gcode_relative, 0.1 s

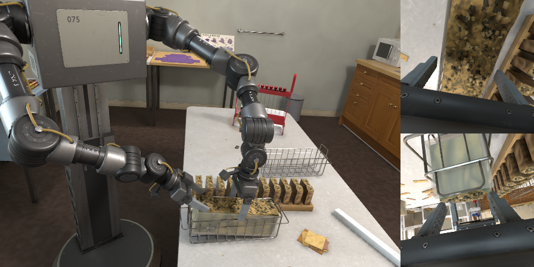R 520 173 153, 38 70 -61, -88 48 0, 78. L 579 280 120, -6 -11 -99, -88 47 0, 104. Base. Camera 1064 -299 750, -70 56 -44, 60 80 7

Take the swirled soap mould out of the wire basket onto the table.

T1 G91 G1 X0.0 Y0.0 Z0.0 A0.0 B0.0 C0.0 S66.0
T2 G91 G1 X-0.4 Y-0.1 Z-0.1 A0.0 B0.0 C0.0 S75.6
